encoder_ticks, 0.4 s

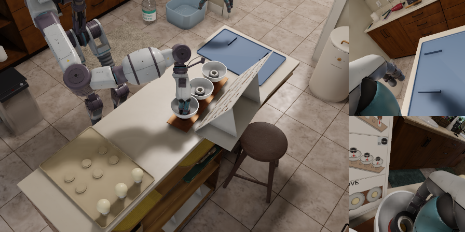R joints 90 10 -74 86 31 -109 100, 782 89 94, 0 1 -100, 78 -62 -1, 31, tips 22 24 154, 22 95 154, 9 56 79. L joints 119 119 -95 137 55 -77 66, 382 612 195, 0 0 -100, -71 -71 0, 119, tips 22 22 148, 30 -138 149, 6 -138 150. Torso joints 491. Camera 1558 -551 1267, -50 38 -78, 60 80 0
3076,2160,1207,3022,2403,804,3186,31,22,24,154,22,95,154,9,56,79,3399,3406,970,3607,2677,1171,2797,119,22,22,148,30,-138,149,6,-138,150,491

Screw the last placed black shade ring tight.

3079,2197,1195,3066,2412,887,3082,35,22,20,154,22,96,154,9,55,86,3399,3406,971,3610,2677,1169,2799,119,21,22,147,30,-138,149,6,-138,150,491
